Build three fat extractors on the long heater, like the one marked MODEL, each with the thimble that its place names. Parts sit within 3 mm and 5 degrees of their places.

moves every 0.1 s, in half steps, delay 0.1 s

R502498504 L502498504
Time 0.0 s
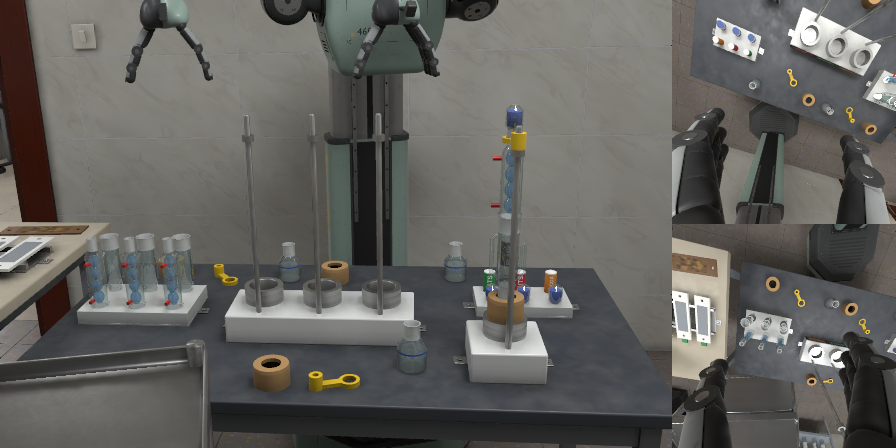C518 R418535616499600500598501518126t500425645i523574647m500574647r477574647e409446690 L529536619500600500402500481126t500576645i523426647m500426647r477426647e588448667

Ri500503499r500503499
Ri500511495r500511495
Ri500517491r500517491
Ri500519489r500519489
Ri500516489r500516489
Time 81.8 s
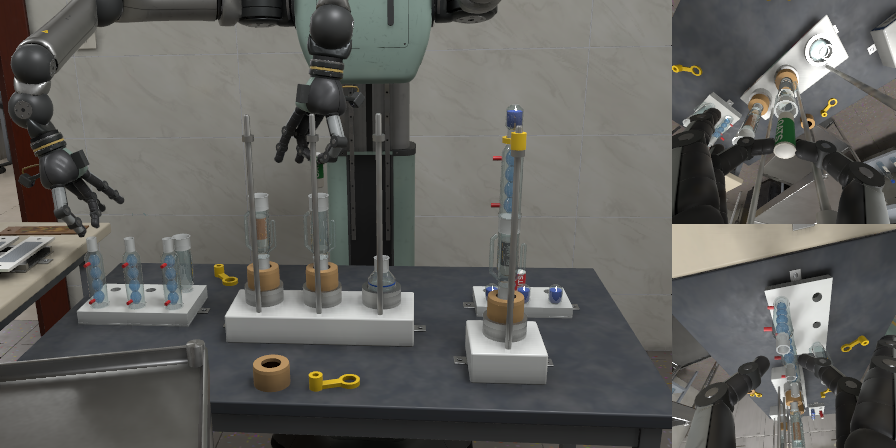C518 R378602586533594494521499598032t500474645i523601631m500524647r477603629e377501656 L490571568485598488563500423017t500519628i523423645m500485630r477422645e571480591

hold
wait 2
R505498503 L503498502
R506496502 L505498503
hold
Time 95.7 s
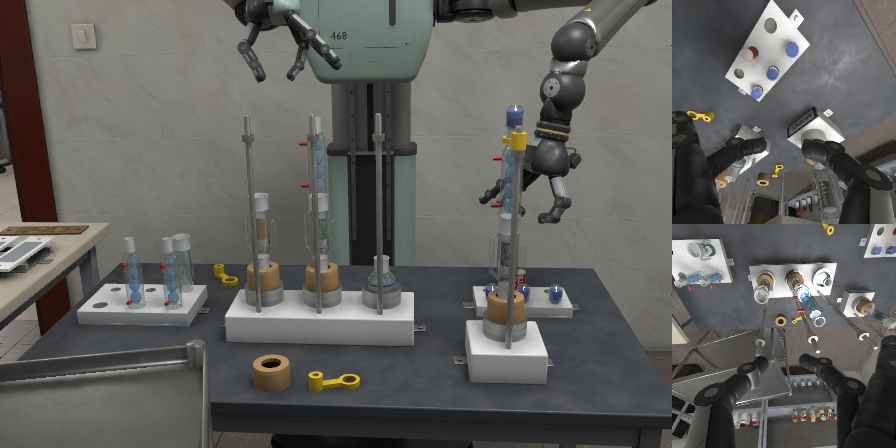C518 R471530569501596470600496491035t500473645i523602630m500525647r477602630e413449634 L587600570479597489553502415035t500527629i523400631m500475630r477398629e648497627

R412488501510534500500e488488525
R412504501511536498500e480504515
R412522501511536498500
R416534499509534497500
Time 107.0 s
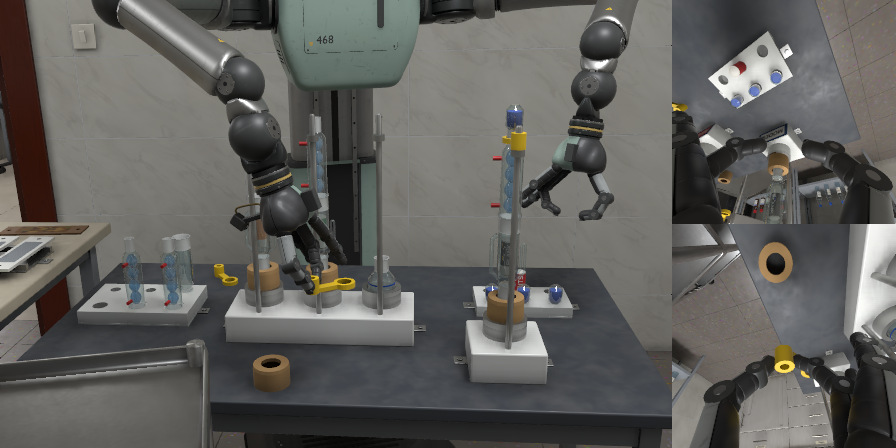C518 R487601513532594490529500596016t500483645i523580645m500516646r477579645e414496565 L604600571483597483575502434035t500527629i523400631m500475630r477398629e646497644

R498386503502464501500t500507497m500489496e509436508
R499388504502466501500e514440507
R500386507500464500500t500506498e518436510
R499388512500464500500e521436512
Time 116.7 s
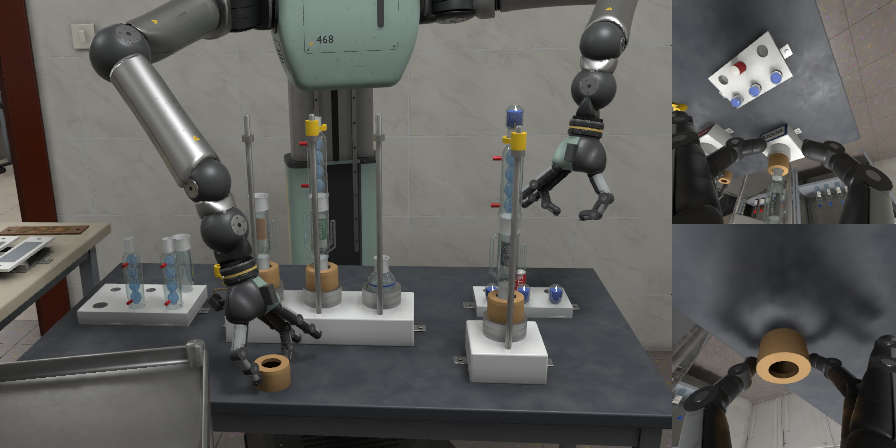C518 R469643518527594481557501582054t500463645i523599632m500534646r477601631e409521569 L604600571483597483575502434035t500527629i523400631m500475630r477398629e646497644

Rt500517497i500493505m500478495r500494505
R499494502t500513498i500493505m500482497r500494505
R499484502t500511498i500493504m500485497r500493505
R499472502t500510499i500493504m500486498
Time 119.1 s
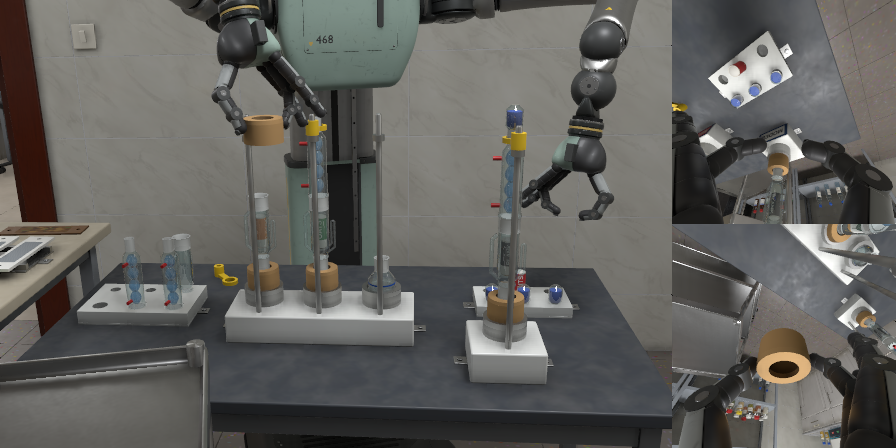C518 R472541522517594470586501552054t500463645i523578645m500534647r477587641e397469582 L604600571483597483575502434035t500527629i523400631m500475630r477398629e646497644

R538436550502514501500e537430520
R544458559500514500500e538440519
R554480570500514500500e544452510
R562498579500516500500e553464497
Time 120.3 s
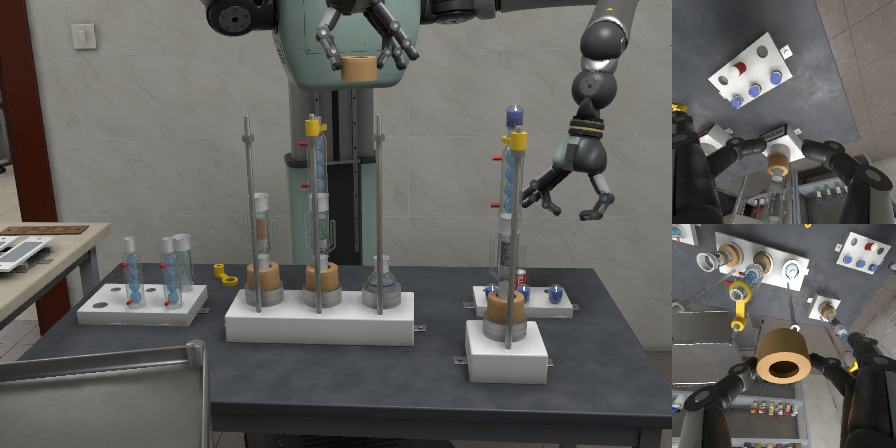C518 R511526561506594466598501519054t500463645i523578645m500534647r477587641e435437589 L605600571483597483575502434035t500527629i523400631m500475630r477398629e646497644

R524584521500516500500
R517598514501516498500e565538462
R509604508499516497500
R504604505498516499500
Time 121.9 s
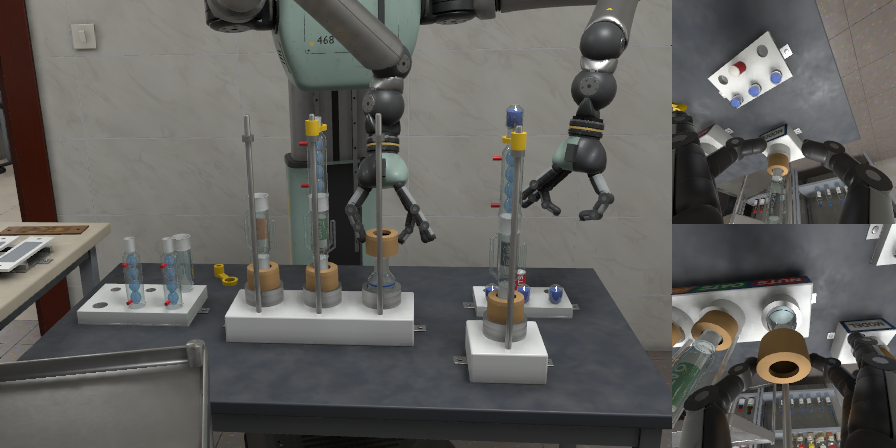C518 R518606566496594466599500489054t500463645i523578645m500534647r477587642e477484565 L604600571483597483575502434035t500527629i523400631m500475630r477398629e646497644

R498520503
R499516502
R499508502
R497502501e492514494
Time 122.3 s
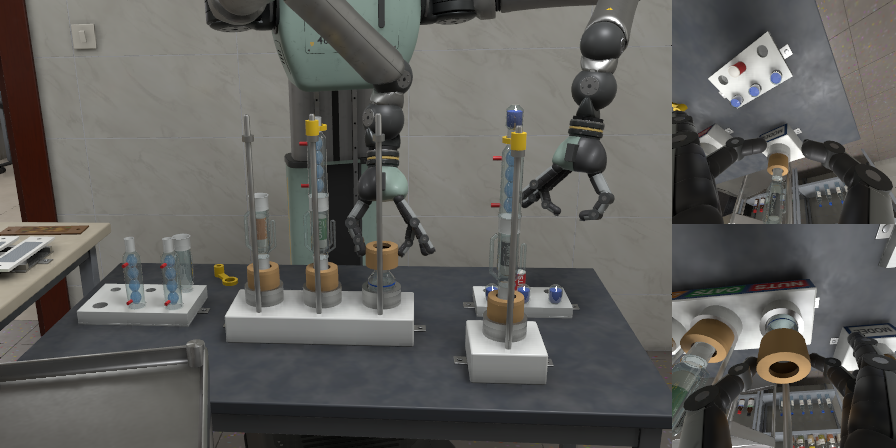C518 R518611566496594465599500489054t500463645i523578645m500534647r477587642e478489565 L604600571483597483575502434035t500527629i523400631m500475630r477398629e646497644

R497500501
hold
hold
hold
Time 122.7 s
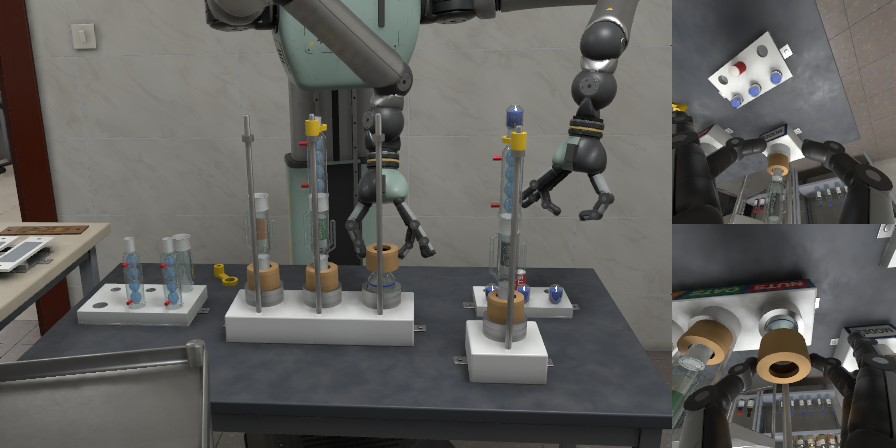C518 R518612566496594465599500489054t500463645i523578645m500534647r477587642e477491564 L605600571483597483575502434035t500527629i523400631m500475630r477398629e646497644

hold
hold
R496498502
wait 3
R496508499
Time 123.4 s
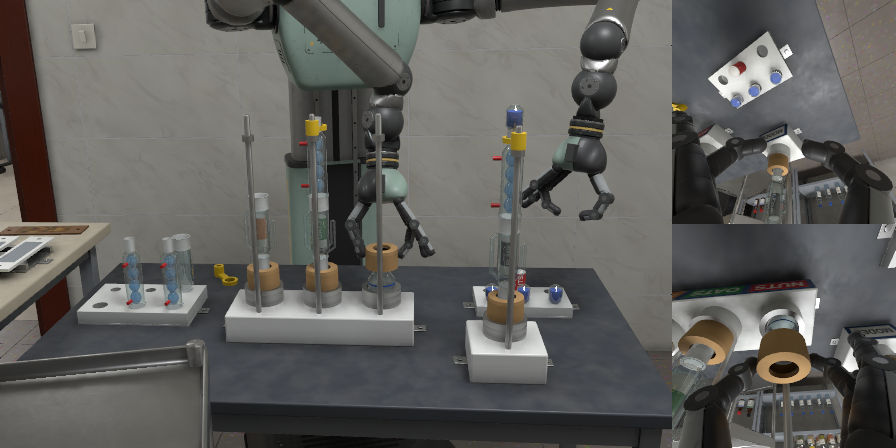C518 R518611566496594465599500489054t500463645i523578645m500534647r477587642e477491564 L605600571483597483575502434035t500527629i523400631m500475630r477398629e646497644

R494518498
R496520499
R497518501
R499526502e498534496
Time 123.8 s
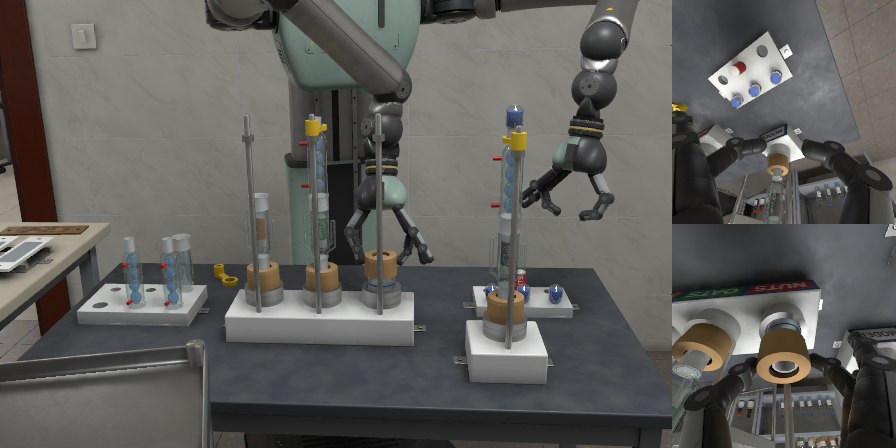C518 R517615565496594465599500489054t500463645i523578645m500534647r477587642e477493564 L605600571483597483575502434035t500527629i523400631m500475630r477398629e646497644

R498534503t500506499m500491498e490548493
R499526502t500502500m500497500e492540494
R497510501498500499500t500499500m500501500
hold
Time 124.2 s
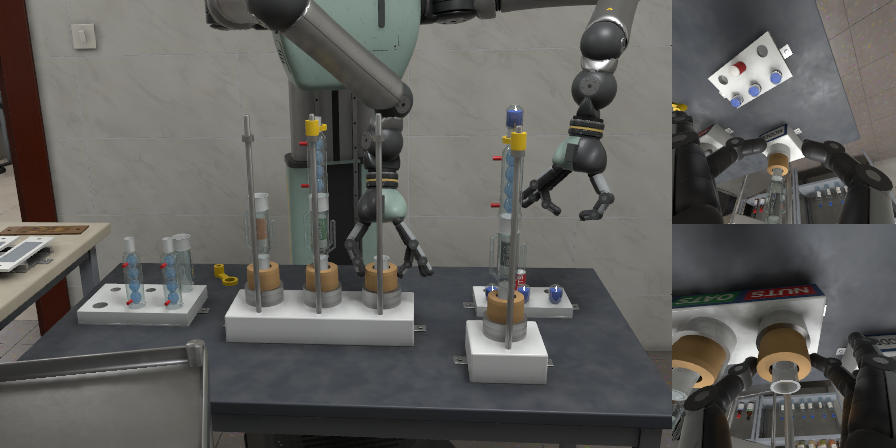C518 R518621565496594465599500489055t500462645i523578645m500535647r477587642e476501563 L604600571483597483575502434035t500527629i523400631m500475630r477398629e646497644

R498500503t500499500
Rt500499500m500501500
Rt500497500m500503500
Rt500492500i500508496m500507500r500505496
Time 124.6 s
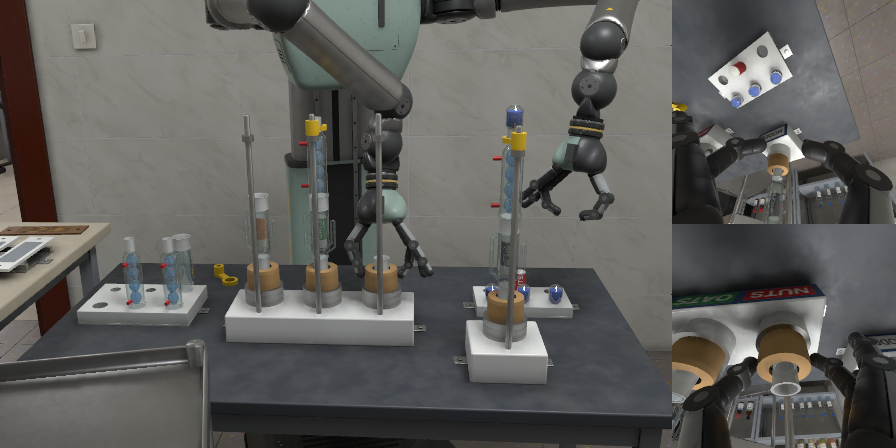C518 R517621565496594465599500489058t500461645i523578645m500537647r477587642e476501563 L605600571483597483575502434035t500527629i523400631m500475630r477398629e646497644

Rt500492500i500514492m500508500r500508494
Rt500494500i500514492r500509493
Ri500513491r500511492
R497490501t500499500i500510493r500509493
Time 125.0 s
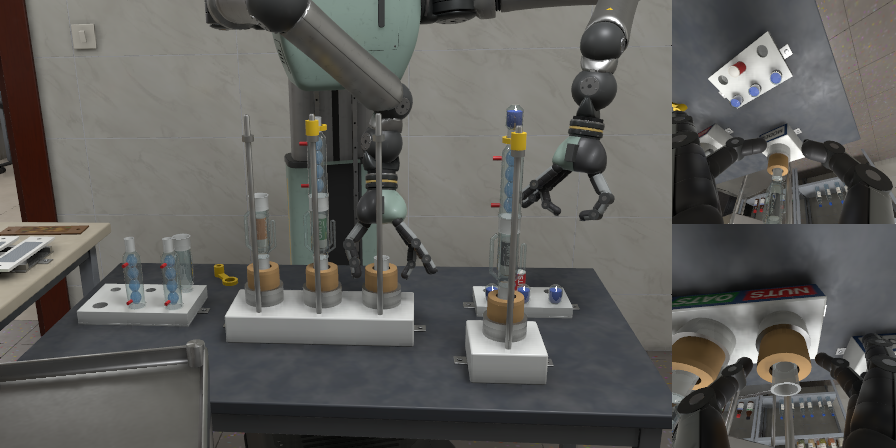C518 R517621565496594465599500489073t500454645i523591638m500544647r477594636e476501563 L605600571483597483575502434035t500527629i523400631m500475630r477398629e646497644

R497478501i500509494
R496462502i500506495r500502498
R498446503i500503497
R497426501500498500500t500504500m500496500r500502498
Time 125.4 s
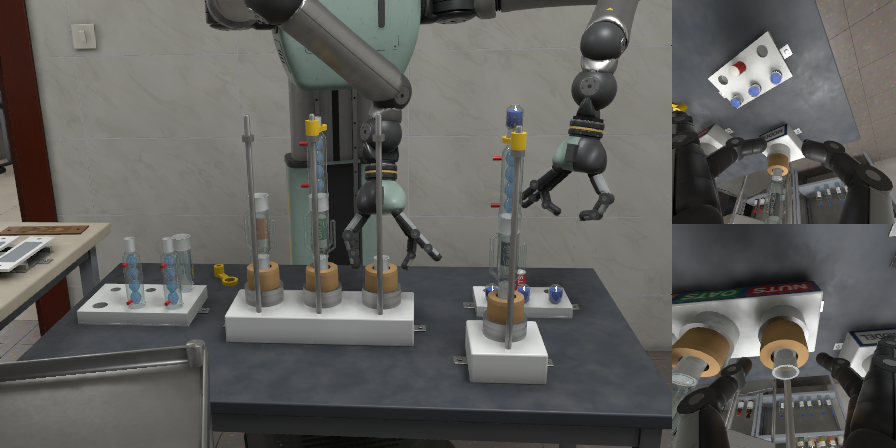C518 R517615566497594465599500489074t500454645i523600631m500545647r477600631e475498563 L605600571483597483575502434035t500527629i523400631m500475630r477398629e646497644

R497406501t500507500m500493500e482430505
R496396502500494500500t500510500m500490500e477420509
R496392502502492501500t500511500m500489500e468418512
R496392502502488501500t500508499i500503497m500488498r500502499e461422515
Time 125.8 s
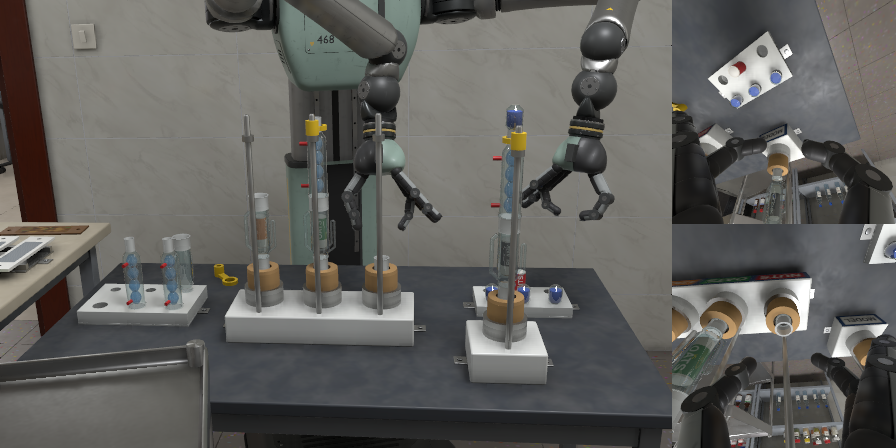C518 R517595566498594465600500493059t500460645i523598633m500537647r477600632e470484563 L605600571483597483575502434035t500527629i523400631m500475630r477398629e646497644

R496392499502486501500t500501500i500504496m500499500r500503497e454424517
R493394500502484501500t500501500m500500501r500502498e449428518
R491394499502482501500t500505499m500494499r500501499e444426525
R485394497502480501500t500514497i500502498m500479494r500495504e443414541
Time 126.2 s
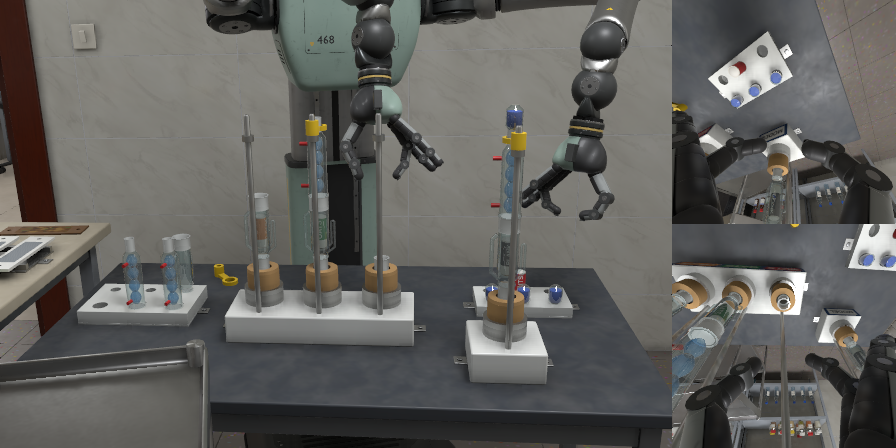C518 R517572565501594466600500504049t500465645i523598633m500532647r477602630e460466567 L605600571483597483575502434035t500527629i523400631m500475630r477398629e646497644

R483394496502480501500t500501500i500505496m500499500r500501500e437420546
R479396495500480500500t500498501m500507502e429440541
R472398491502480501500e422456536
R462402484502480501500e415466536
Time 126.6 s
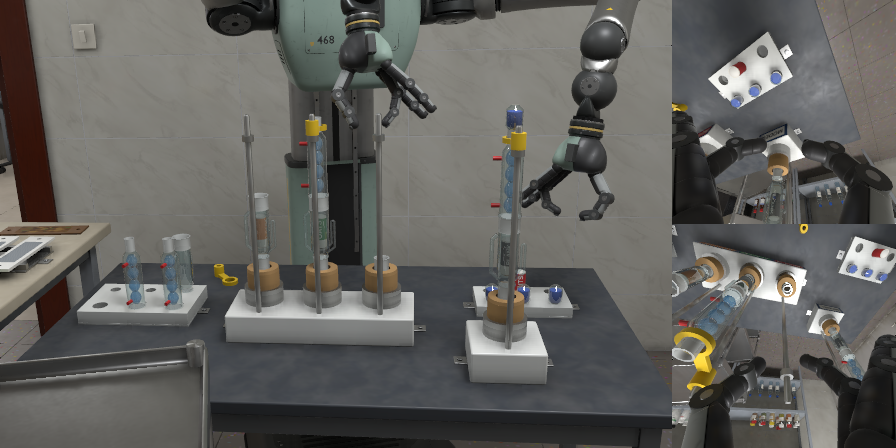C518 R513549564507594467598500520041t500469644i523600631m500528646r477602630e445450576 L605600571483597483575502434035t500527629i523400631m500475630r477398629e646497644

R451408479502480501500i500502498e409476537
R436426476502482501500e407492533
R427448472502482501500e406508528
R416470464502482501500i500502498e405522525
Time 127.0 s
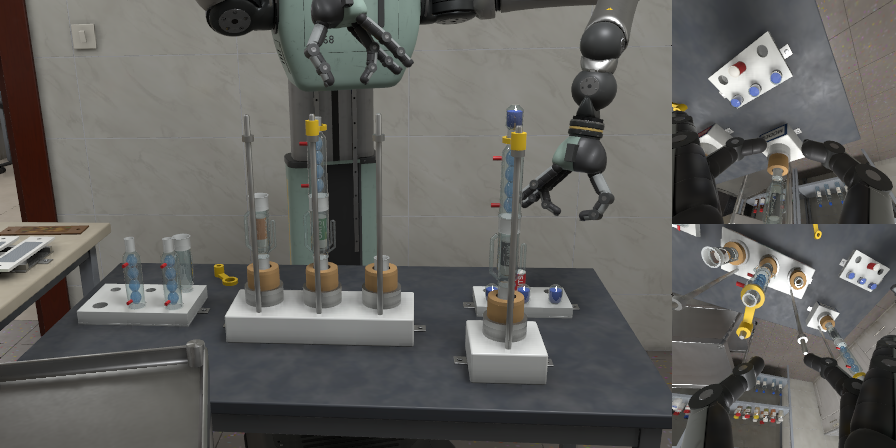C518 R502531559511595470594500534045t500468645i523601631m500531647r477602629e425444584 L604600571483597483575502434035t500527629i523400631m500475630r477398629e646497644

R406488457502480501500e402534523
R402498455500480500500e407542523
R401502454500480500500e414546526
R403502453501480503500i500503497
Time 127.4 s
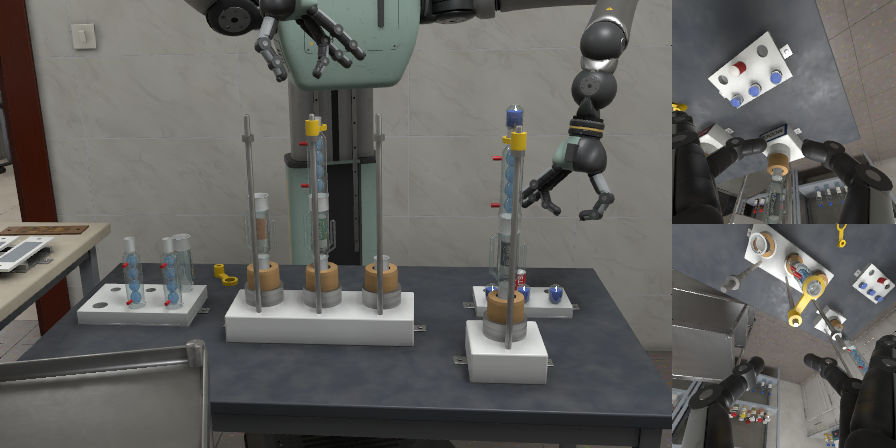C518 R482529550515595473588499548045t500468645i523601631m500531647r477602629e403451590 L604600571483597483575502434035t500527629i523400631m500475630r477398629e646497644

R405500452501480503500
R407500448501480503500
R408500447502480501500e459534521
R406502446500480500500e472526517
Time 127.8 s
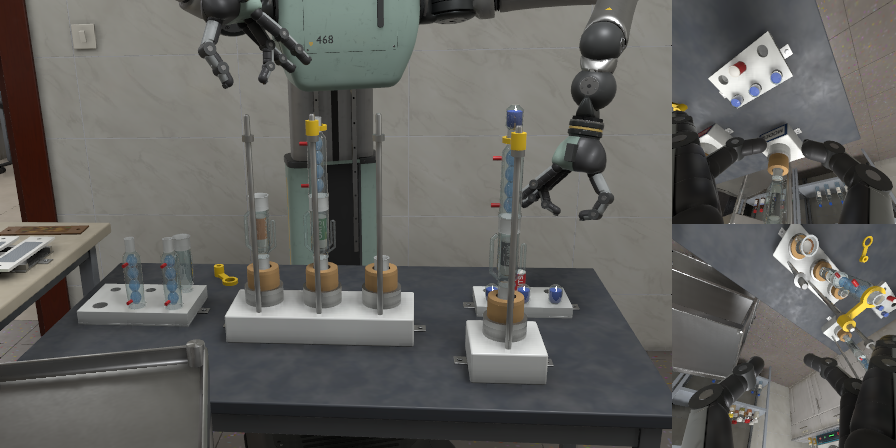C518 R461529539518596477579500561045t500468645i523601631m500531647r477602629e388462596 L604600571483597483575502434035t500527629i523400631m500475630r477398629e646497644

R409502445499480502500
R412512445499480502500
R415528447501478503500
R425548451501480503500
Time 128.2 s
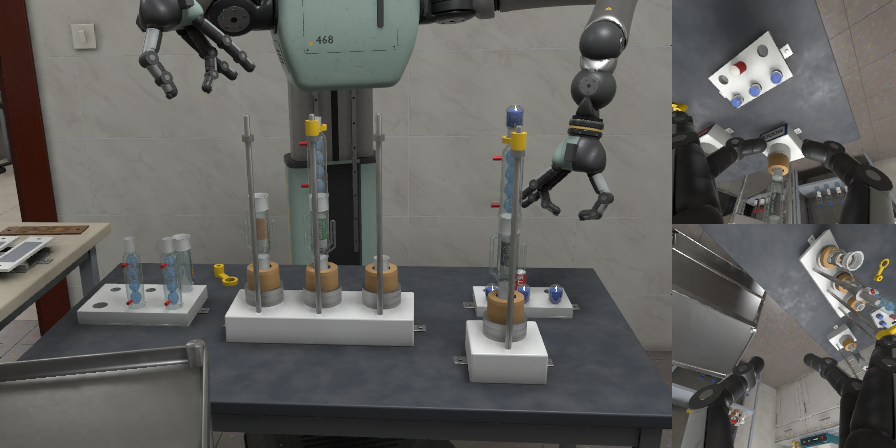C518 R442532526522596481569499572045t500468645i523601631m500531647r477602629e382468599 L604600571483597483575501434035t500527629i523400631m500475630r477398629e646497644

R436566459499480502500
R449584468499482502500
R463592477499484502500
R472598484499486502500
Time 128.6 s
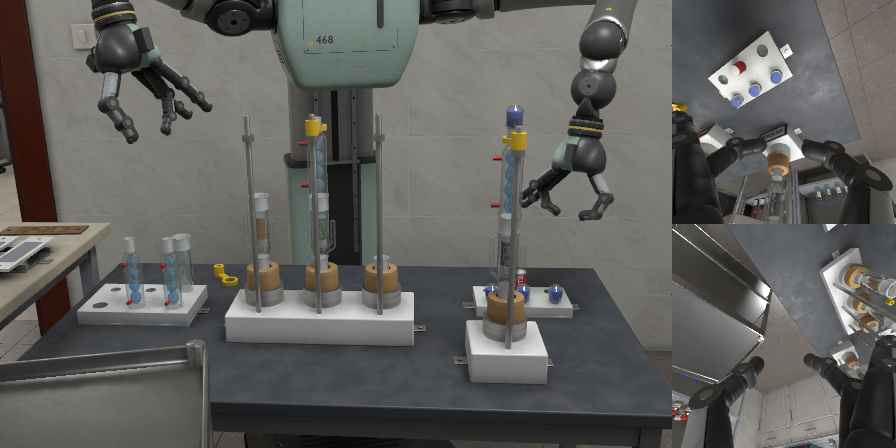C518 R429548518523596485558499582045t500468645i523601631m500531647r477602629e381474596 L604600571483597483575501434035t500527629i523400631m500475630r477398629e646497644

R481598489499490502500e495552482
R487590494497494501500e494558484
R491580499498496499500e496548488
R497562501500496500500
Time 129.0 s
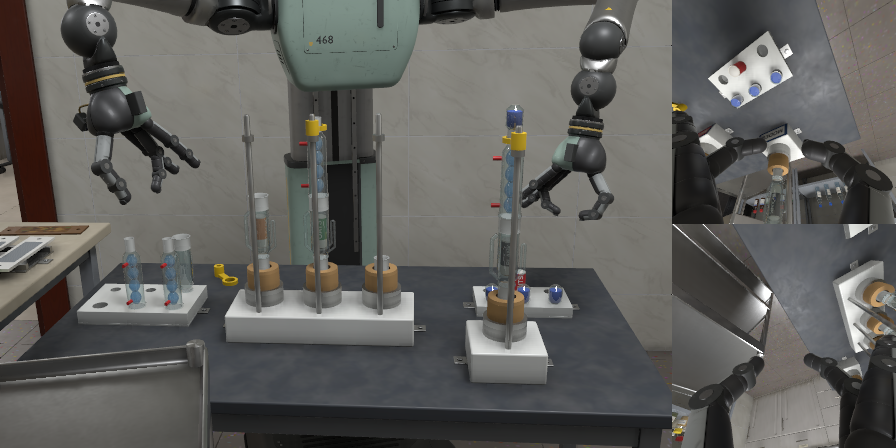C518 R425569515523596487552499586045t500468645i523601631m500531647r477602629e380485593 L604600571483597483575501434035t500527629i523400631m500475630r477398629e646497644

R501546503
R501534503
R499524502
R499516502
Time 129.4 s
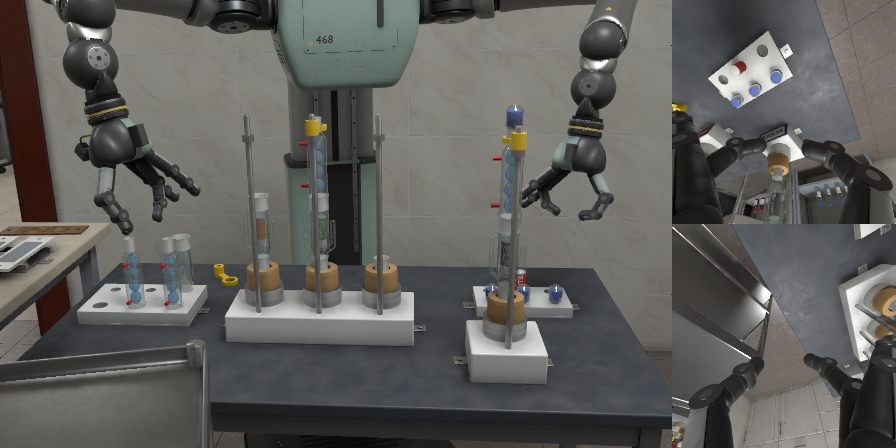C518 R424579515523597488550499586045t500468645i523601631m500531647r477602629e380489591 L604600571483597483575501434035t500527629i523400631m500475630r477398629e646497644

hold
hold
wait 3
R502498504
hold
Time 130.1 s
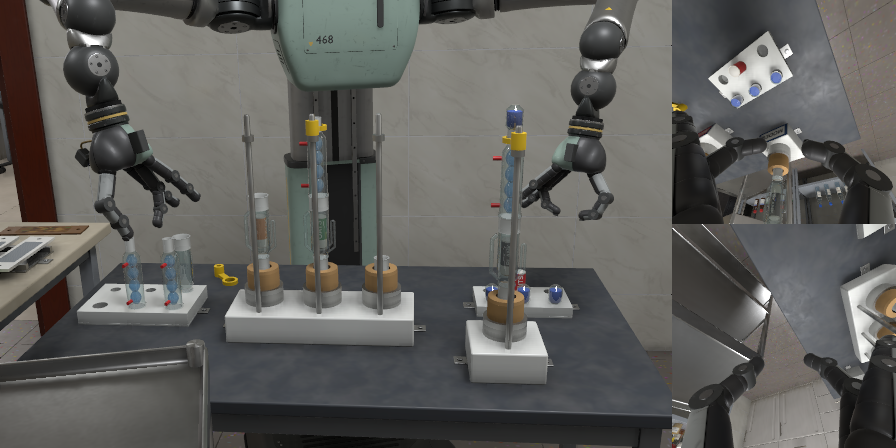C518 R424580515523596487550499586045t500468645i523601631m500531647r477602629e380490591 L604600571483597483575501434035t500527629i523400631m500475630r477398629e646497644

hold
hold
B497502495
B490508481
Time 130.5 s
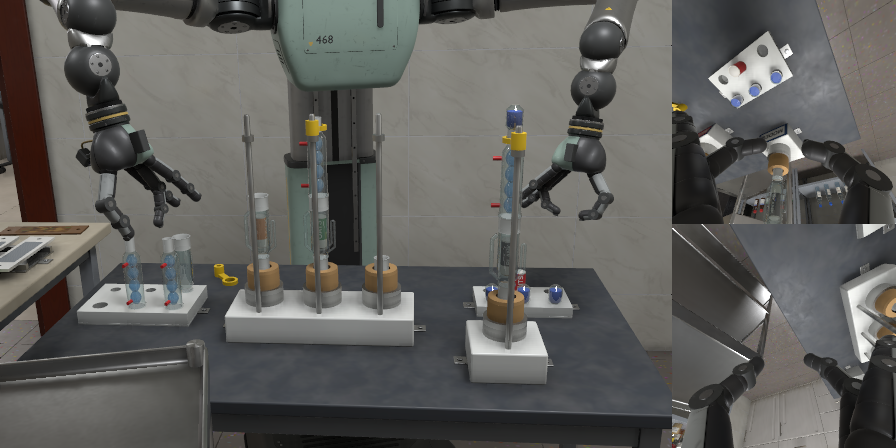C518 R424580515523596487550499586045t500468645i523601631m500531647r477602629e380490591 L604600571483597483575502434035t500527629i523400631m500475630r477398629e646497644

R501496506 B480516463
B472523449
B468528440
B467529438
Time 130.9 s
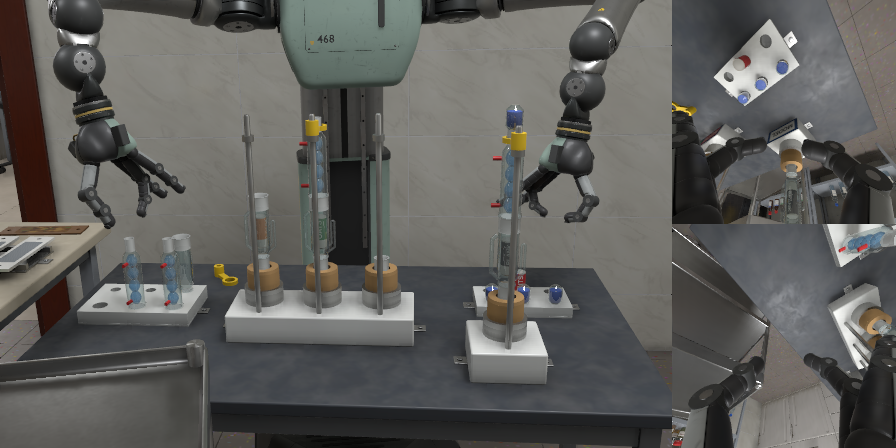C518 R411580536522596485561499580045t500468645i523601631m500531647r477602629e376490612 L596600570481597485567501426035t500527629i523400631m500475630r477398629e647497639

B469526442
B475521453
R499502494500500500500 B484514469
B493506486
